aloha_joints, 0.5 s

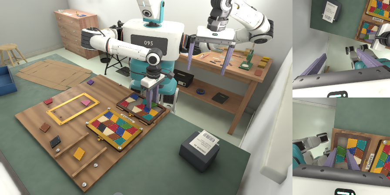R joints 105 -1 -97 93 -76 82 25, 358 81 40, 0 -1 -100, 92 -38 0, 38. L joints 142 62 -102 109 126 -114 53, 330 300 261, 0 0 -100, 0 -100 0, 128. Torso joints 347. Base. Camera 1022 230 602, -76 -21 -61, -28 96 2
[2.483, 1.077, -1.773, 1.906, 2.200, -1.986, 0.923, 1.00, 1.824, -0.020, -1.696, 1.622, -1.318, 1.439, 0.431, 0.30, 0.347, 0.000, 0.000, 0.000]

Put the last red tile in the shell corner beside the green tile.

[2.483, 1.077, -1.773, 1.906, 2.201, -1.986, 0.923, 1.00, 1.824, -0.019, -1.696, 1.622, -1.318, 1.439, 0.430, 0.42, 0.347, 0.000, 0.000, 0.000]
